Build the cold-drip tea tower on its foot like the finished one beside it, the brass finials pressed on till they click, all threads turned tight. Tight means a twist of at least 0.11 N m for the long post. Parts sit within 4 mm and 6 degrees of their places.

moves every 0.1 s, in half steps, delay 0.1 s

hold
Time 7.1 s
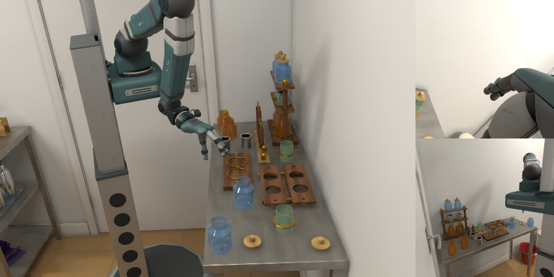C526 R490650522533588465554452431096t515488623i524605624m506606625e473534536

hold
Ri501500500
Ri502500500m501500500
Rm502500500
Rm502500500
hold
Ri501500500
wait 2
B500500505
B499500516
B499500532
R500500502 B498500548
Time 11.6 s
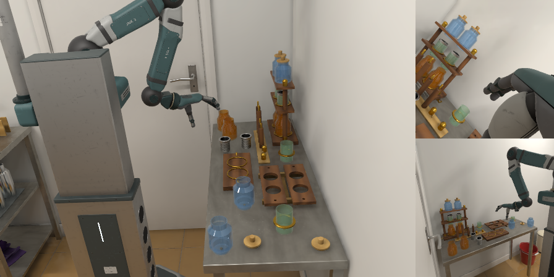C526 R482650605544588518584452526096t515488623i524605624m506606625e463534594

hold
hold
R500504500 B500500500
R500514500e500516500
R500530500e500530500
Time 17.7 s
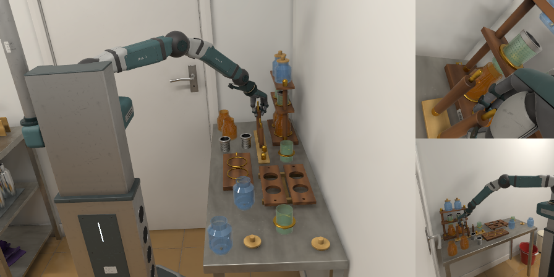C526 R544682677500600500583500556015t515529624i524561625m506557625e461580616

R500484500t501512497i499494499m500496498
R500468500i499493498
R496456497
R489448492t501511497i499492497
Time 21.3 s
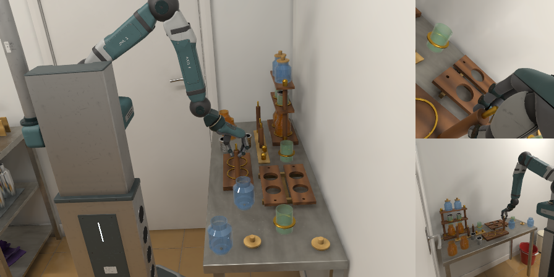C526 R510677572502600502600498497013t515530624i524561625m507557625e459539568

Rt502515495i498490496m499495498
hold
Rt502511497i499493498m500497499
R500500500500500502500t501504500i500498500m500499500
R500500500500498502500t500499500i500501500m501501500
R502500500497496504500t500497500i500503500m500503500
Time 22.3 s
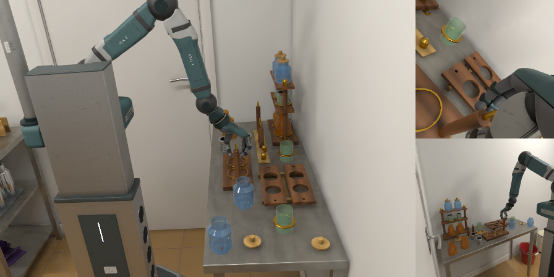C526 R510677572484598489597518515034t515521625i524571626m507570625e459538569

R507498509479438555500t500501500i500501500
R503500509483438556500
R501500506489442555500
R499498504496464536500
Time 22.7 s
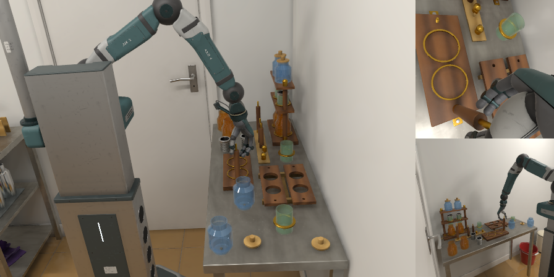C526 R510676572458583463567556549035t515522625i524572626m507572625e463545572

hold
hold
R498500500500500500500
hold
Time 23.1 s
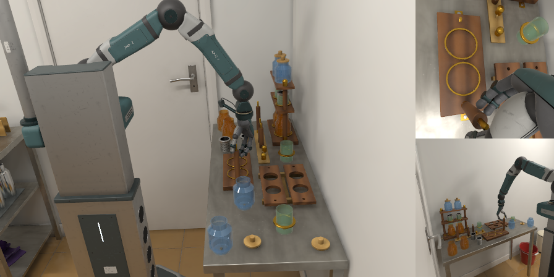C526 R510676572455580460560560553035t515522625i524572626m507572625e464547572

Rt500506500i500494500m500496500
R500502500
Rt500506500i500494500m500496500
R500502500t500500499i500499499m500496500
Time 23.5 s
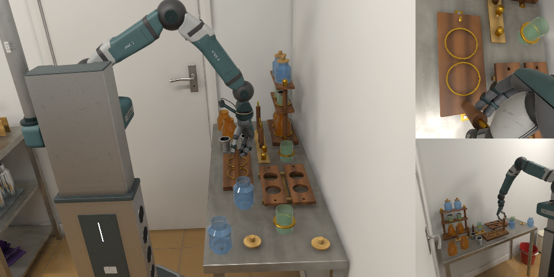C526 R510676573455580460560560553028t515525625i524568626m507568625e464547572

Rm500495500
Rt501505499i499496499m500499500
R500502498500508502500t501511498i499493499m500497498
R501502496500546502500t501517496i499491498m500495497
R503502492500584500500t501517496i499491498m499493497
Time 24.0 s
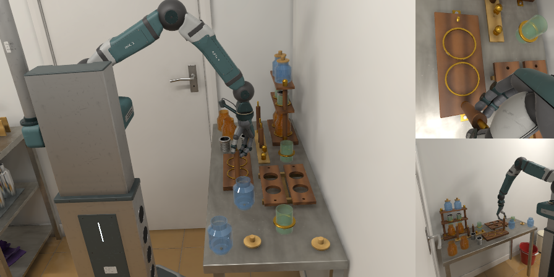C526 R510676573450580467567560544025t514526624i524566625m507567625e465548572

R504500488500604500500
R502500488500608502500t503515497
R502502488500608502500i498491498
R500502490500608500500
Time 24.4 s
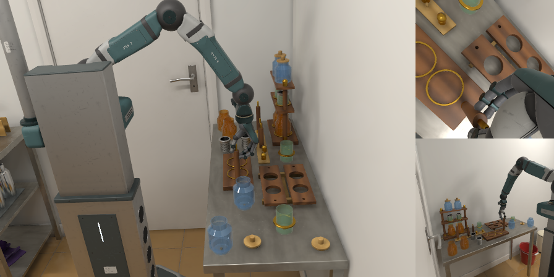C526 R510676572442580512579560484024t514527624i524566625m506565624e464546567

R498502490500610502500
R497502491502608502500
R495502493502608502500
R495502493502610502500t505516496m501495499
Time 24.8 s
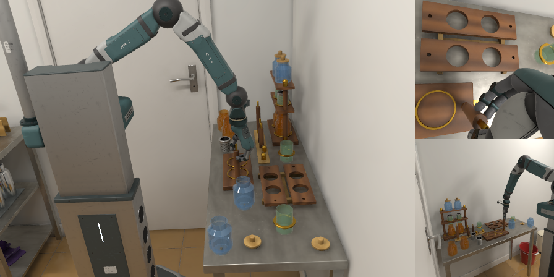C526 R510676572464580547550559437024t513527624i524565625m505565624e463544565

R495502495502610502500
R494502497502608502500
R496502499502608502500
R496502501502608502500
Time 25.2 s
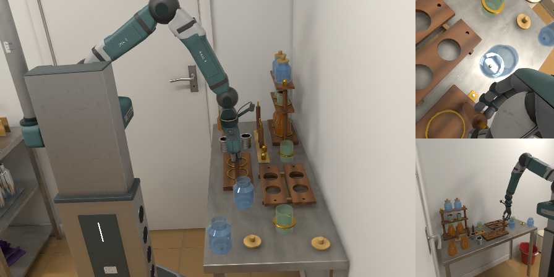C526 R509676572515580558481560422024t513526624i524565626m506566624e460540566

R497502504500608502500
R497502506500610500500
R499502506500610500500
R501502506500602500500
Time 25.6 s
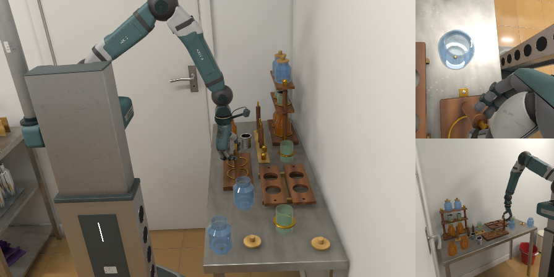C526 R508676572551580530430559460024t513527624i524565626m506566624e459539570

R502502502500564498500
R505502497501524496500
hold
Ri498491497m501496499
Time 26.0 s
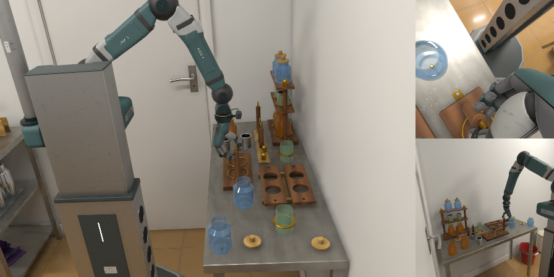C526 R509676573557581514422559481024t513527624i524565626m506566624e459539572

Rt504512498i499493498m501497500
R505502495501496496500t501504499i500498499m500499500
R505502493501486496500t500499500i500501500m500501500
R506502489501452496500t500497500i500503500m500503500
R508502487500416498500t501497500i500504500m500504500
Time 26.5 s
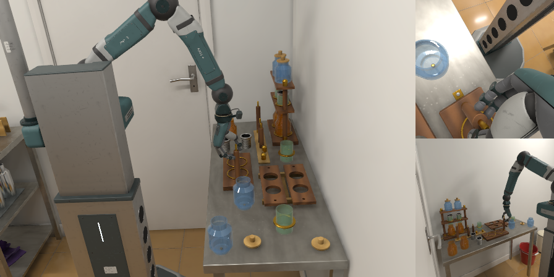C526 R509676572556581520424559474026t513525624i524567625m505567624e459539571

R510500487500396498500
R509500493500390498500
R509500495500388498500
R509500497500386498500
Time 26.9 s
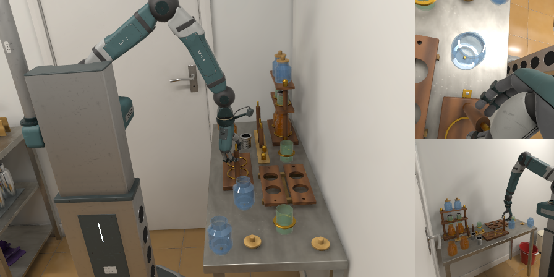C526 R510677572527580554464560429032t514523624i524570625m505570624e460540566

R510500500500386500500
R510500502500386500500t499500500
R510500504500388500500
R509500505500388498500
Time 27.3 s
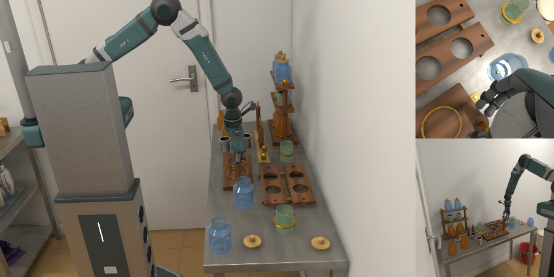C526 R510677572477580556530560426033t513522624i524570625m505570624e462544565

R509500507500386498500
R507500509500386500500t500501500
R504500511500388500500
R502500512500388500500
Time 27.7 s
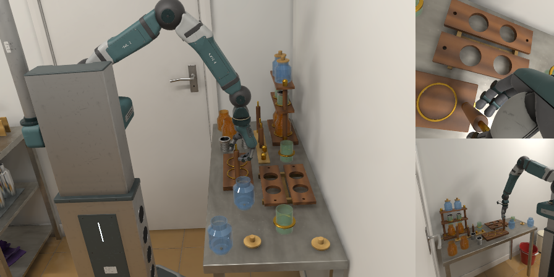C526 R510677572446580526572560466033t513522624i524570625m505570624e464546566

R498500512500388500500
R496500512500386500500
R495498509500386500500
R493500509500388500500
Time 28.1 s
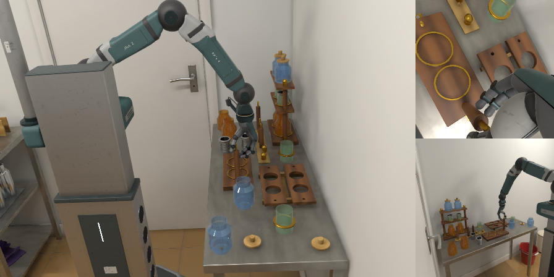C526 R510677573448580471570560539032t513523624i524570625m505570624e465548572

R491500507500388500500i500502500
R489500504500386502500t501500500m501501501
R488500502500388502500
R488500500500388500500t502499501m501501501
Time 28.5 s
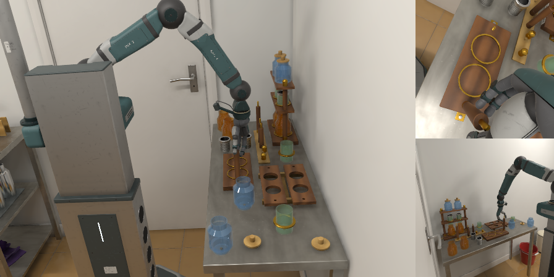C526 R510677573481580443525560576033t513523624i524572625m505570624e464546575

R490500498500388500500
R490500496500388500500t501499500m500501500
R491500495500386500500
R491498491500388500500
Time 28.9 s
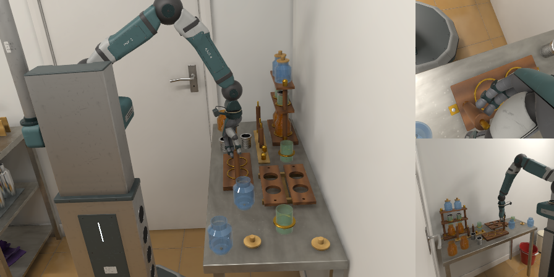C526 R509677573530580448460560569035t515522625i524572625m506571625e461543577

R494500489500388500500
R498500490500396500500
R497500493500434502500
R498500500500476500500
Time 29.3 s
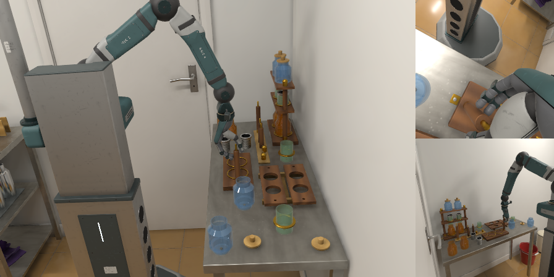C526 R509677572559580490421560513036t515522624i524572625m506572625e459540574

R500500502500496500500
hold
hold
R502498498t500505500i500495500m500495500
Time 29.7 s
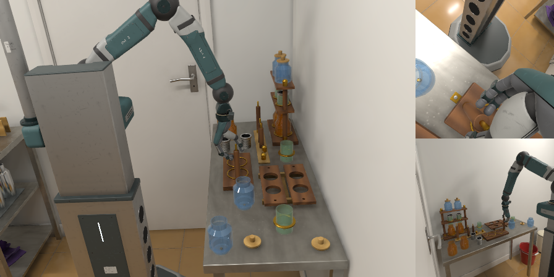C526 R509677572560580493421560509036t515522624i524572625m506572625e459539574

hold
Ri500495500m500498500
Rt500499500i499495500m500500499
Ri499495500
